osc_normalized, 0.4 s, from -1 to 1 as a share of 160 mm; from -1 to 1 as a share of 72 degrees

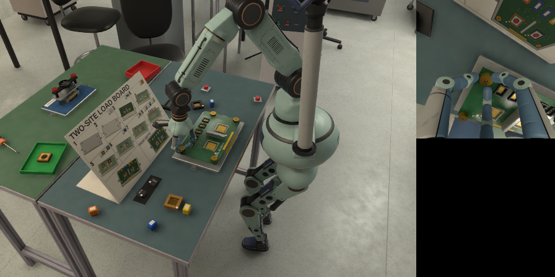R 366 264 56, 0 1 -100, -23 -97 -1, 26, tips 0 -23 146, 17 11 147, -15 13 146. Base. Camera 69 1169 987, 15 -71 -68, -98 -21 1

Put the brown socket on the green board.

[-0.056, 0.446, 0.131, 0.001, -0.002, 0.034, 0.13, 0.000, -0.098, 0.000, 0.097, 0.056, 0.000, -0.107, 0.044, 0.000, 0.000, 0.000, 0.000]
